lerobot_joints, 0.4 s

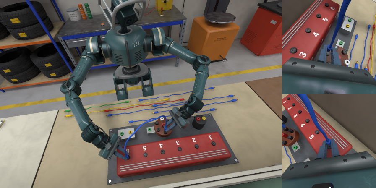R joints 80 25 -85 55 -70 48 -42, 680 -89 159, 36 60 -71, 86 -51 0, 14. L joints 73 47 -81 80 -64 54 -58, 567 156 144, 18 -69 -70, -97 -24 -1, 14. Torso joints 411. Base. Camera 867 15 832, -65 3 -76, 14 99 -8
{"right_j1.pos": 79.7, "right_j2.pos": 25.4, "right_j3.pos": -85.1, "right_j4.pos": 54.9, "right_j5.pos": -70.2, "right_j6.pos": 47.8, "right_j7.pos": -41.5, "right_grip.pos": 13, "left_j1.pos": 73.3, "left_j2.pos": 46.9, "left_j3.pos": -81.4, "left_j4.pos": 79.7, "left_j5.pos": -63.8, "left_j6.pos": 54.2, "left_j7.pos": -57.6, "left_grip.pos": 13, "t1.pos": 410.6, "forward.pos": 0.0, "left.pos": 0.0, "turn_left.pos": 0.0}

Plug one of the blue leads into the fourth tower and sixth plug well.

{"right_j1.pos": 79.3, "right_j2.pos": 26.2, "right_j3.pos": -85.4, "right_j4.pos": 56.5, "right_j5.pos": -70.6, "right_j6.pos": 47.0, "right_j7.pos": -40.8, "right_grip.pos": 0, "left_j1.pos": 72.8, "left_j2.pos": 47.1, "left_j3.pos": -81.4, "left_j4.pos": 79.6, "left_j5.pos": -63.5, "left_j6.pos": 54.6, "left_j7.pos": -58.3, "left_grip.pos": 0, "t1.pos": 410.6, "forward.pos": -0.1, "left.pos": -0.1, "turn_left.pos": 0.0}
